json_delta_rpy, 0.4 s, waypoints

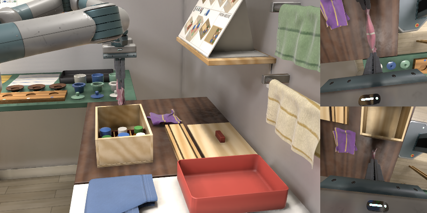R 561 147 148, 0 0 -100, -100 0 0, 2. L 563 308 149, 0 0 -100, -100 0 0, 2. Base. Camera 476 -1122 532, 18 92 -35, 98 -19 0

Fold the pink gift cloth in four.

{"right": {"position": {"x": 8.4, "y": -0.2, "z": -1.0}, "rotation": {"roll": 0.1, "pitch": -0.1, "yaw": 0.4}, "grip": 0.00}, "left": {"position": {"x": 8.3, "y": -0.1, "z": -1.3}, "rotation": {"roll": 0.1, "pitch": -0.1, "yaw": 0.4}, "grip": 0.00}, "base": {"forward": 0.0, "left": -0.4, "turn_left": 0.0}}
